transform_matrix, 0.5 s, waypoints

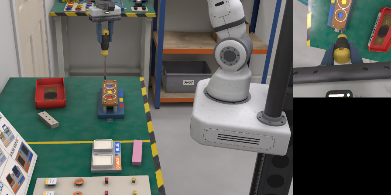R 535 -104 233, 1 0 -100, 81 59 1, 31. Base. Camera 135 1241 691, 15 -88 -45, -98 -19 4
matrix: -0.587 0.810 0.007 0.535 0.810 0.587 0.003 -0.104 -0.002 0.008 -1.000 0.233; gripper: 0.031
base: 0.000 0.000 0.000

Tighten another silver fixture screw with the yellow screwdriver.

matrix: -0.978 -0.211 0.003 0.538 -0.211 0.978 0.004 -0.100 -0.004 0.004 -1.000 0.233; gripper: 0.000
